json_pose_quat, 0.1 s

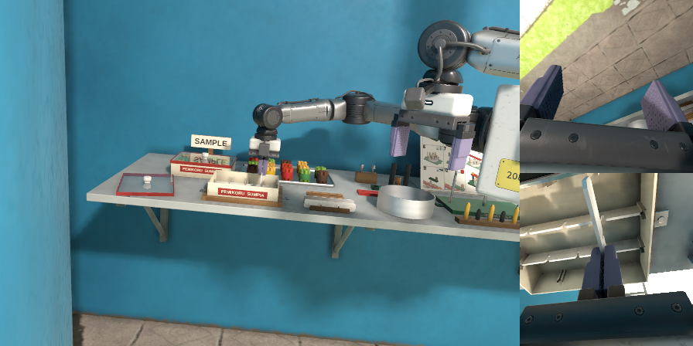R 307 -706 86, 0 0 -100, -73 68 0, 2. L 513 -71 286, 0 0 -100, 0 -100 0, 94. Base. Camera 1176 271 407, -64 -73 -24, -76 64 8
{"right": {"position": [0.307, -0.706, 0.086], "rotation": [0.000, 0.398, -0.917, 0.002], "gripper": 0.002}, "left": {"position": [0.513, -0.071, 0.286], "rotation": [0.000, 1.000, 0.000, 0.000], "gripper": 0.094}, "base": [0.000, 0.000, 0.000]}

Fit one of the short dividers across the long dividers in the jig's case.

{"right": {"position": [0.307, -0.706, 0.083], "rotation": [0.000, 0.399, -0.917, 0.002], "gripper": 0.000}}
